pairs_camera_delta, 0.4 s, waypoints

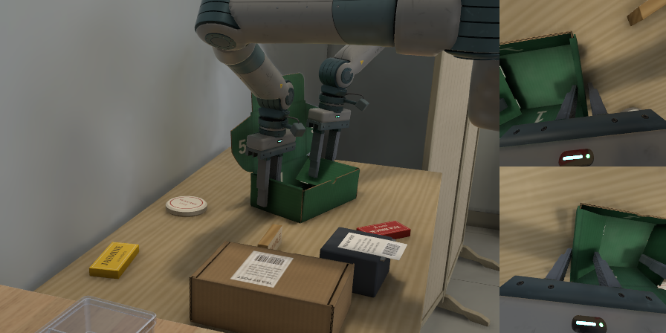R 187 12 1666, -13 96 25, -66 10 -74, 54. L 42 79 1526, -6 95 31, -67 19 -72, 26. Base. Camera 573, 3 -95 -31

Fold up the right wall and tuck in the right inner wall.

R: position x=+6 y=+18 z=+17 rotation rx=+9.7 ry=+3.4 rz=-8.9 grip=-16 | L: position x=+0 y=+0 z=+0 rotation rx=-0.2 ry=+0.0 rz=+0.0 | base forward=+0 left=+0 turn_left=+0.0
